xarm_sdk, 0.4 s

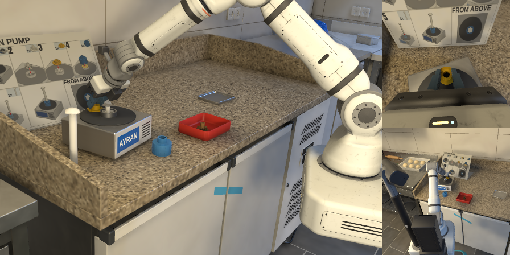R 802 -29 112, 59 -28 -76, -43 -90 0, 26. Camera 226 1089 535, 22 -90 -36, -96 -27 7
arm.set_servo_cartesian([801.7, -28.5, 111.9, 179.8, -41.0, -25.4])
arm.set_gripper_position(202)

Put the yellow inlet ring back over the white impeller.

arm.set_servo_cartesian([799.5, -28.2, 141.6, 179.8, -41.0, -25.4])
arm.set_gripper_position(1)
